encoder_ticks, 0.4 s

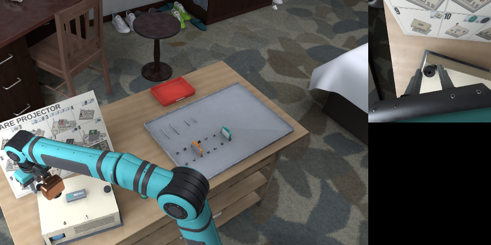R joints -12 13 88 0 78 -164, 774 158 116, 0 0 -100, -7 -100 0, 37. Camera -11 498 1216, 35 -60 -72, -83 -55 6
1906,2199,3052,2047,2938,186,37

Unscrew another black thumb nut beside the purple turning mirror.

1906,2199,3051,2046,2941,706,40
